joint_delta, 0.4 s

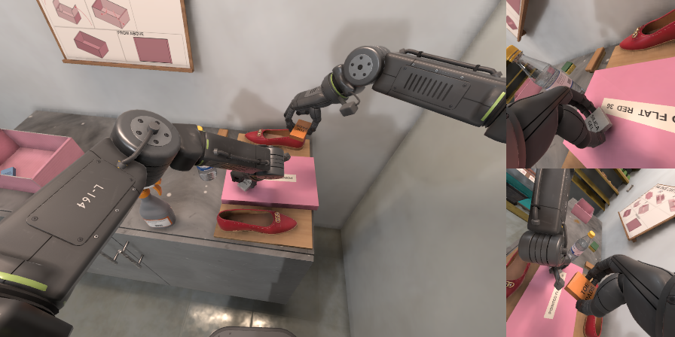R joints 93 40 -97 86 109 -52 -28, 577 -105 1073, 0 0 -100, 38 92 0, 31, tips 14 16 104, 20 60 106, 5 59 105, -9 36 47, -18 35 43. L joints 82 -1 -126 67 64 -76 132, 564 35 858, 0 0 -100, -66 -75 0, 32, tips 13 -15 105, 20 -60 106, 5 -59 106, -8 -34 55, -18 -33 50. Torso joints 802. Base. Head 2 51. Camera 131 1 1466, 62 2 -78, 3 -100 0

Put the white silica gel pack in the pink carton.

R530490505516487488561485t501512498i499494499m500494499r500500500l500500500 L589559527631500483461483t501486497i499506498m500505498r500500497l501500498 B500500500 E500500
